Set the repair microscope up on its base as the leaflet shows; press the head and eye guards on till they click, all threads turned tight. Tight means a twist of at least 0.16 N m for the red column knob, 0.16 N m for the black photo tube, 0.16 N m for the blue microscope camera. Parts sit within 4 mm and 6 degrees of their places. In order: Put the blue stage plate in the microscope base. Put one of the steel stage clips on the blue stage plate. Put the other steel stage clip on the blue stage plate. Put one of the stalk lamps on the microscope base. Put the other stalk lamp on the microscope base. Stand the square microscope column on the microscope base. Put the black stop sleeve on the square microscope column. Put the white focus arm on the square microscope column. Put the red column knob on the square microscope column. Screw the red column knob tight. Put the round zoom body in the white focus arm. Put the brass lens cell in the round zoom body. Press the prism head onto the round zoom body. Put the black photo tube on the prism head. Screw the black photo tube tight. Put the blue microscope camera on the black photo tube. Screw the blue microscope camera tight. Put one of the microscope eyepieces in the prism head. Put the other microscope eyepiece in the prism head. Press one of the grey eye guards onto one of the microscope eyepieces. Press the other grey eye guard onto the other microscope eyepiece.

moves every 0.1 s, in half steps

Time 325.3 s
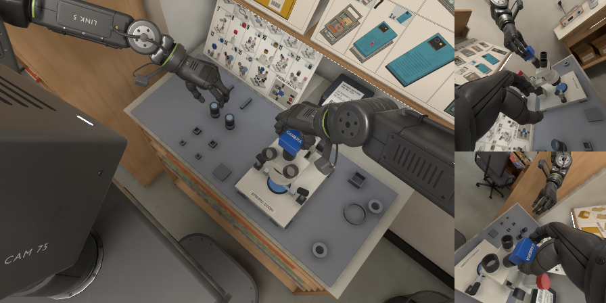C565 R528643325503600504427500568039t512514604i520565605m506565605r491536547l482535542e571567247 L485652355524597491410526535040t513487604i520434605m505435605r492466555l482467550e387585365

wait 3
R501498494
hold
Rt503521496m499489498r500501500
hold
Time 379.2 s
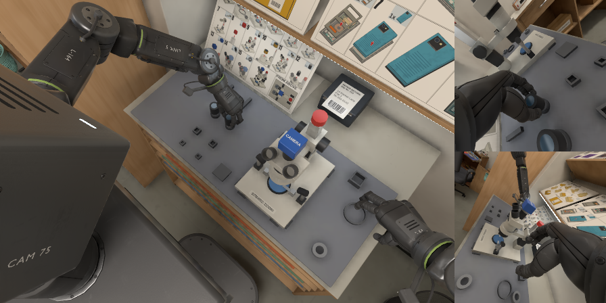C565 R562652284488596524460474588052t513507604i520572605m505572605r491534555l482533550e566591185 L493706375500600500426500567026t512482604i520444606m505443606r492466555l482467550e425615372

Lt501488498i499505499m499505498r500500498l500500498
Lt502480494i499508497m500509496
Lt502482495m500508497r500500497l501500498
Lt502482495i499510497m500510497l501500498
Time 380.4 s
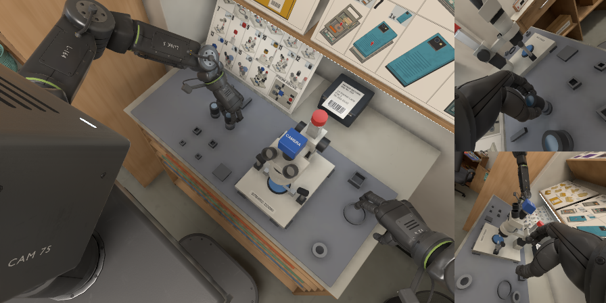C565 R562652284488596524460474588052t513507604i520572605m505572605r491534555l482533550e566591185 L493702374500600501427500568023t513480604i521444605m505444605r492467549l482466544e424612373

L492454444511518495500t501483495i498508498m500509497r500499499l500499499
L487448421517526494500t502481494i498510497
L482442398519532493500t502479494i498511497m500511496
L480440383522536494500r499499499e477446505
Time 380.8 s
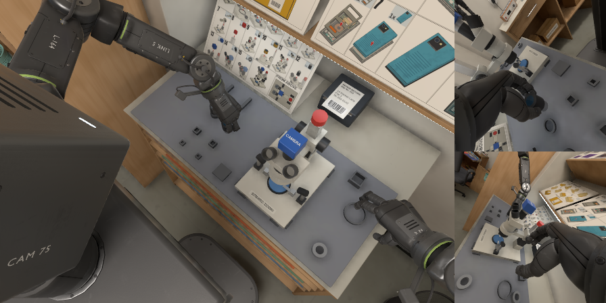C565 R562652284488596524460474588052t513507604i520572605m505572605r491534555l482533550e566591185 L491693361505599511438494578023t513480604i520444605m505444605r492466548l482465543e419603374

R499498498e502502503 L481438373524538493500e479462501
Re501504502 L482438371524538493500e480484498
L486436370524538493500e493492500
L492434371526538493500
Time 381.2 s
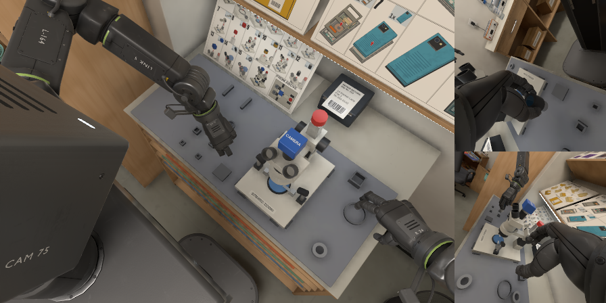C565 R562652284488596524460474588052t513507604i520572605m505572605r491534555l482533550e566592185 L488684342511597522454486587023t513480604i520445605m505444605r491465547l482465543e416598375

L501432375526538493500
L513428379526538493500
L528424389525538494500
L543420401525538494500e624462492
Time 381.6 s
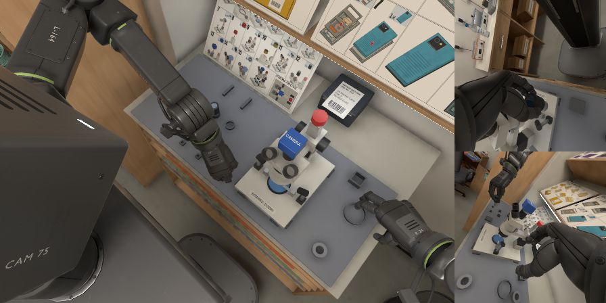C565 R562652284488596524460474588052t513507604i520572605m505572605r491534555l482533550e566592185 L491670320522591534476471593023t513480604i521445605m505444605r491465547l482465543e427596375

L561416416525538494500e638442481
L575416431526540496500
L587418447526538496500
L593422457526538496500
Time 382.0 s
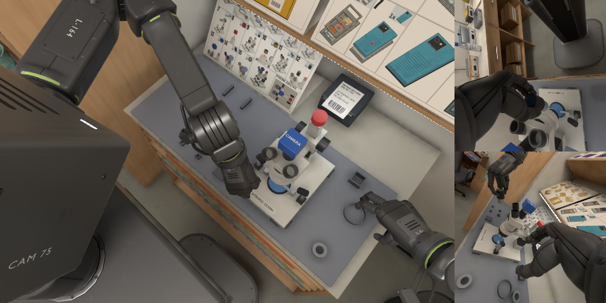C565 R563652284488596524460474588052t513507604i520572605m505572605r491534555l482533550e566592185 L503658310532585541493459591023t513480604i521445605m505444605r491465547l482465543e450585370

L591432468521534496500
L580446477520530497500e574450452
L563466487515522498500
L546488498511514498500
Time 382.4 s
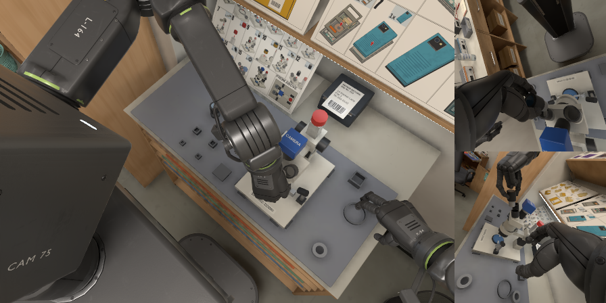C565 R563652284488596524460474588052t513507604i520572605m505572605r491534555l482533550e566592185 L519648306541579545510447584023t513480604i521445605m505444605r491465547l482465543e464576362

L528500504505508497500
L512504504
hold
hold
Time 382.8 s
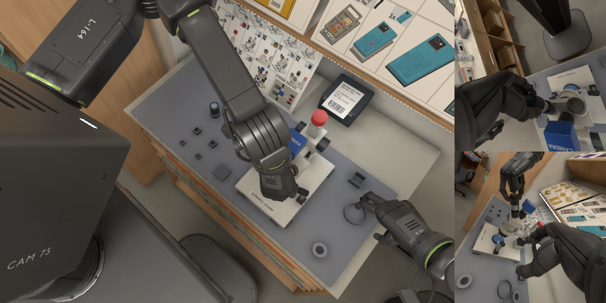C565 R563652284488596524460474588052t513507604i520572605m505572605r491534555l482533550e566592185 L522648306543578545511446583023t513480604i521445605m505444605r491465547l482465543e466576361

hold
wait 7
L497500502
L496500505499502498500t501479494r500499500
L497502507
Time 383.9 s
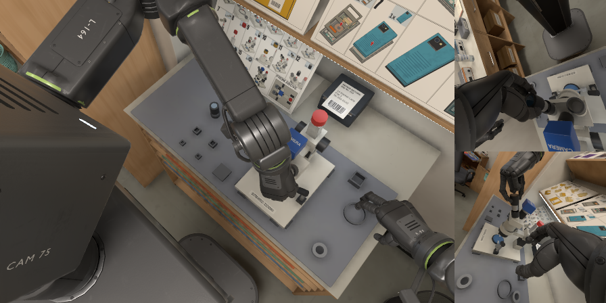C565 R563652284488596524460474588052t513507604i520572605m505572605r491534555l482533550e566592185 L522648306543578545511446583023t513480604i521445605m505444605r491465547l482465543e465577361

L496504505
L498504504
L499504503
L502506503
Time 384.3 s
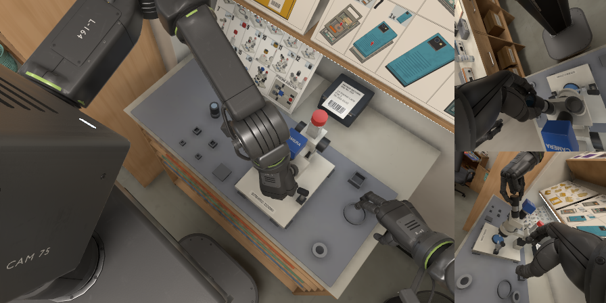C565 R563652284488596524460474588052t513507604i520572605m505572605r491534555l482533550e566592185 L522649307544578544512446584022t512480604i521445605m505444605r491464547l482465543e465577362

L502508503
L501508506
L501508506
L501508506
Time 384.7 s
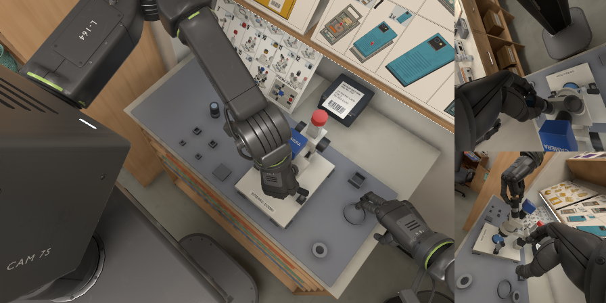C565 R563652284488596524460474588052t513507604i520572605m505572605r491534555l482533550e566592185 L523651308544578544512446584022t512480604i521445605m505444605r491464547l482465543e465579362

L503508505
L503508505
L502508503
L500510504
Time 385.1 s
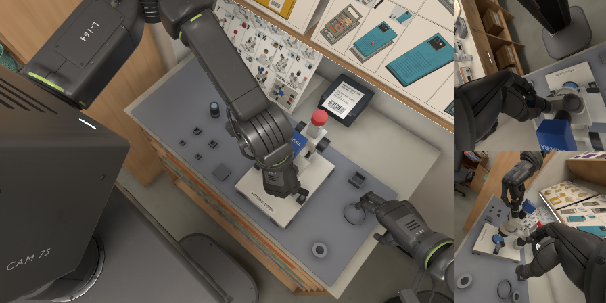C565 R563652284488596524460474588052t513507604i520572605m505572605r491534555l482533550e566592185 L524652309544578544512446584022t512480604i521445605m505444605r491464547l482465543e465580362

L500508504
L500506504
hold
hold
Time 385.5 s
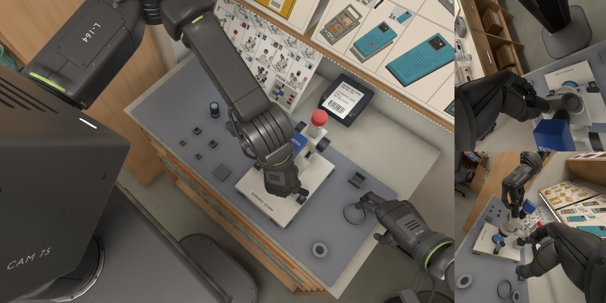C565 R563652284488596524460474588052t513507604i520572605m505572605r491534555l482533550e566592185 L524654310544578544512446584022t512480604i521445605m505444605r491464547l482465543e465581362

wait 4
L496500500
hold
hold
L497500502t501489497i499505498m500505498
Lt501500500i500499500m500501500
Lt500501500m500499500
Lt500502500i500499500m500499500
L497498499t500502500i500498500m500498500
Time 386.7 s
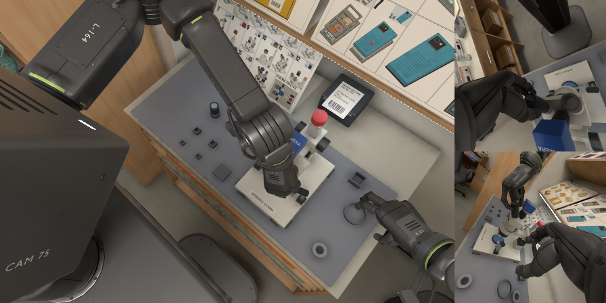C565 R563652284488596524460474588052t513507604i520572605m505572605r491534555l482533550e566592185 L524654310544578544512446584027t512482604i521443605m505442606r491464547l482465543e465581362

L494494499t500502500i500497500m500497500
L485480488t500507500i500490500m500491500r500500501l500500502
L476462480t501511500i499487500m500487500r500502505l500501503
L471450471t501509500l501502503
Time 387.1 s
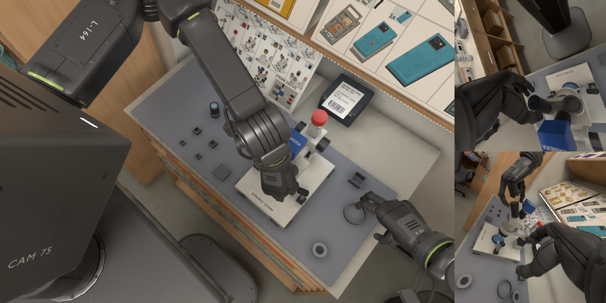C565 R563652284488596524460474588052t513507604i520572605m505572605r491534555l482533550e566592185 L522650308544578544512446584045t512490605i520432605m505431606r491466550l482466545e465579362

L468450475r500501503l501501504e492464495
L465464496496494500500r500500502l500500503
L461482524491488501500r500500502
L456500555485480502500
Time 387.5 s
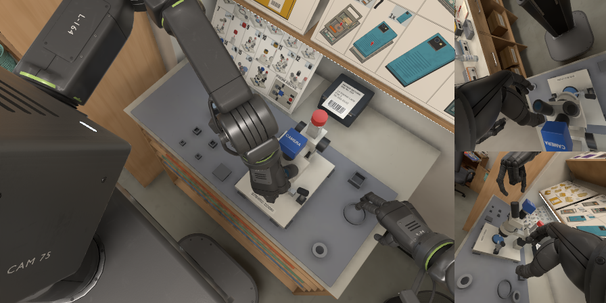C565 R563652284488596524460473588052t513507604i520572605m505572605r491534555l482533550e566592185 L516645308542580543508449586052t513493604i520429605m505428606r491466553l482467548e461575363

L453514580480474503500r500500502l500500501
L448526600479468504500r500500502e384532548
L446534611477464505500
L446540615475462506500
